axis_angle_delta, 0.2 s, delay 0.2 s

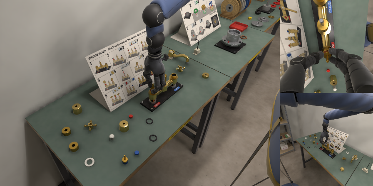R 642 -244 115, 0 1 -100, -90 44 0, 14, tips 0 -19 177, 15 16 177, -15 20 178. Camera 313 507 844, 34 -64 -69, -88 -47 0

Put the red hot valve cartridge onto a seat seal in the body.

position: 0.0 0.0 0.0; gripper: 3.8; thumb: 0.0 -1.2 0.0; index: 0.0 1.4 0.1; middle: 0.0 1.1 0.0
